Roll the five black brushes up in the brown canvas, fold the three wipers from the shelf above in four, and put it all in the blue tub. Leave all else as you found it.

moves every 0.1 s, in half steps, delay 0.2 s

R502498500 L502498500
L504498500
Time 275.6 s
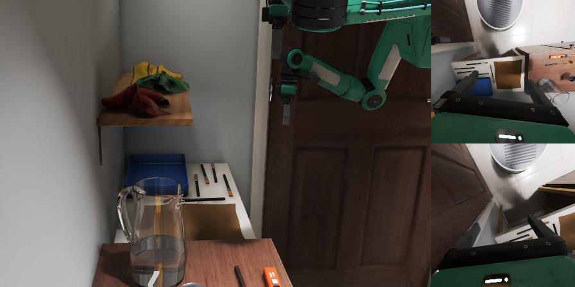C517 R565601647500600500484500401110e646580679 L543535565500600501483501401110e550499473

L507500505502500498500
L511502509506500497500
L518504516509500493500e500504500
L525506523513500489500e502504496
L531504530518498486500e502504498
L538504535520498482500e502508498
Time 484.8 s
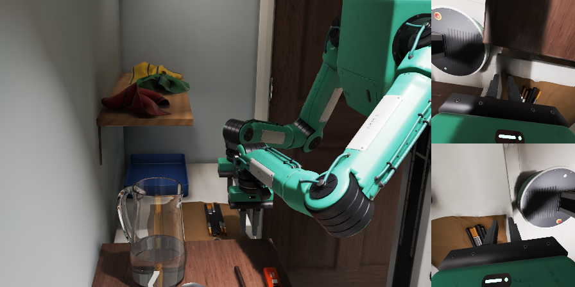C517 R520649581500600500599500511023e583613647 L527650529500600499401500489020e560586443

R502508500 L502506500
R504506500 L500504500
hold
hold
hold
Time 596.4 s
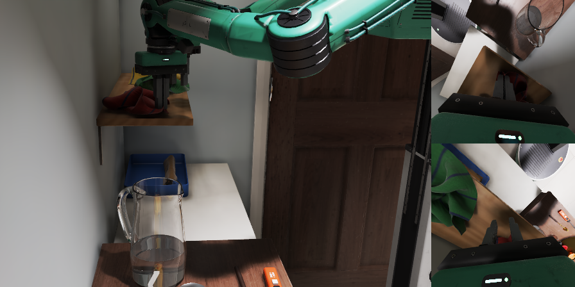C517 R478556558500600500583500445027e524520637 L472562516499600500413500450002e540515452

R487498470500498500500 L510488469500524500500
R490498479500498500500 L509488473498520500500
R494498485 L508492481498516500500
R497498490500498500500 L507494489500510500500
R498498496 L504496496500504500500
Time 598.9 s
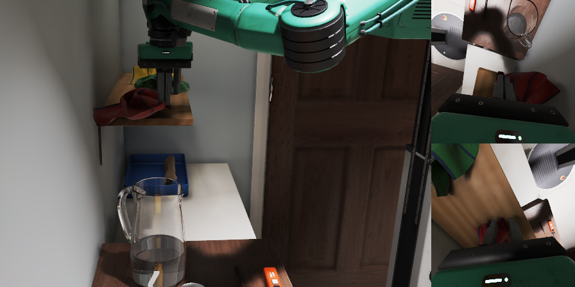C517 R473559544500600500598500480027e519515626 L474558506500600500403500475002e543512442

R495516491498476500500
R493516491498480500500
R493512495500488500500
R490506499500494500500
R492504501
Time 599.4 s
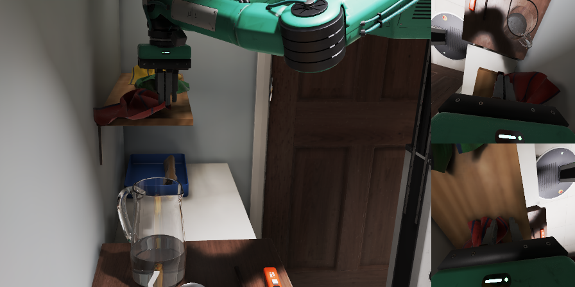C517 R472564541500600499600500502027e518515624 L474558506500600500403500475002e543512442

R496502500
hold
R502498500500500502497
hold
R504498502500500500500
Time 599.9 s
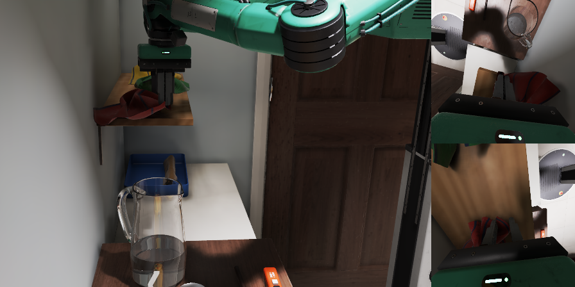C517 R470565541500600499600500504027e518514622 L474558506500600500403500475002e543512442

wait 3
R502500502500500500503
R502502502
R502504500
R502504500500500500496
hold
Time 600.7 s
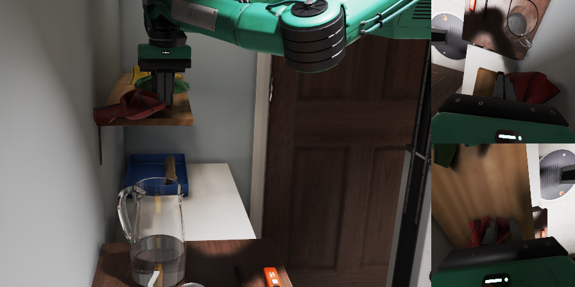C517 R470565541500600499600500504027e518514622 L474558506500600500403500475002e543512442

R504504500500500500497
L502498502
R504504502500500498497
hold
R504502502500500500497
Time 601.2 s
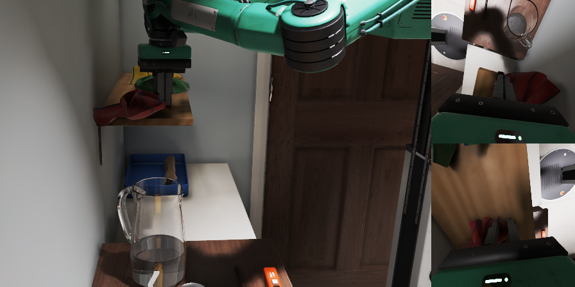C517 R470566541499600499600501504020e518514622 L474558506500600500403500475002e543512442

hold
R504502502500500498497
hold
R504504500500500500497
hold
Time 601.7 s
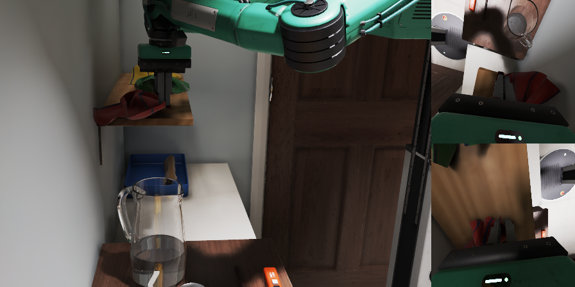C517 R470565541499600499600501504012e518514622 L474557506500600500403500475002e543512442

R504502502
hold
R504502500500500498497
hold
R502504502
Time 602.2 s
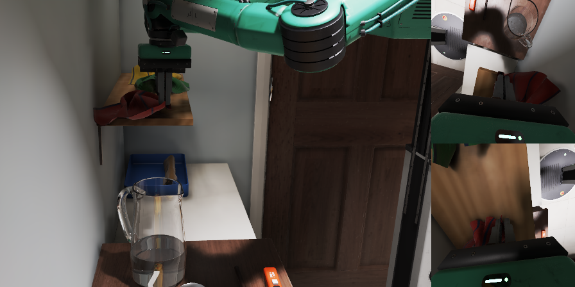C517 R470566541499600499600501504008e518515622 L474557506500600500403500475002e543512442

hold
R504502502500500500497
hold
hold
R502502502500500500505
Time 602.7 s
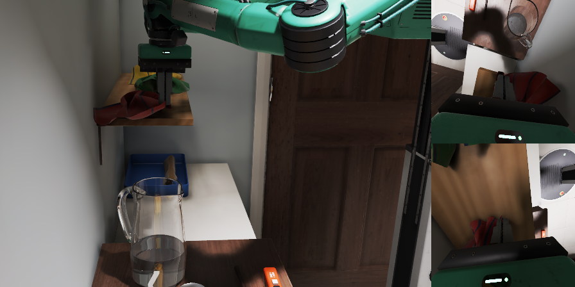C517 R470565541499600499600501504002e518515622 L474557506500600500403500475002e543512442

hold
hold
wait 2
R503492506 L502494502500504500500
R503478510500498502500 L501488506500508502500
R506462517500494504500 L505480511499510506500
